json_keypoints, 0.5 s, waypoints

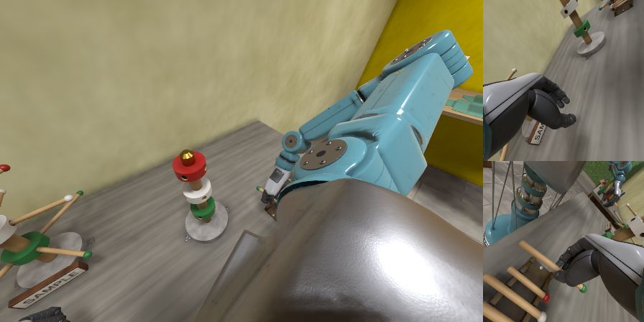R 175 -413 87, -4 -9 -100, 31 94 -10, 8, tips 15 35 124, 22 57 125, 4 58 125. L 422 132 121, 3 -8 -100, -45 89 -8, 25, tips 15 -25 125, 21 -65 126, 4 -66 126. Base. Head -60 44. Camera 113 -71 595, 36 -62 -69, -87 -50 0
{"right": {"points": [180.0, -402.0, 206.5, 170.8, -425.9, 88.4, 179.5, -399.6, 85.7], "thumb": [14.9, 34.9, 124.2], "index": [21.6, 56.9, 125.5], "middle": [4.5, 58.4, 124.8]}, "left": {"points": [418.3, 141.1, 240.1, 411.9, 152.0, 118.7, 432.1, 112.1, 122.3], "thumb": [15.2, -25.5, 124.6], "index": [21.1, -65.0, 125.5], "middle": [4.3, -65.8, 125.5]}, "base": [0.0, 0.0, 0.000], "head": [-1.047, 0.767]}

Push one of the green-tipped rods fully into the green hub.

{"right": {"points": [294.9, -387.3, 230.4, 286.1, -401.3, 111.1, 289.1, -381.6, 110.3], "thumb": [16.2, 44.6, 121.5], "index": [21.0, 49.7, 122.8], "middle": [4.5, 55.2, 123.4]}, "left": {"points": [462.5, 28.4, 245.2, 458.2, 35.5, 124.1, 475.1, 2.4, 127.3], "thumb": [15.3, -29.3, 124.3], "index": [21.1, -64.1, 125.3], "middle": [4.3, -63.4, 125.2]}, "base": [-0.1, -0.4, 0.000], "head": [-1.039, 0.771]}
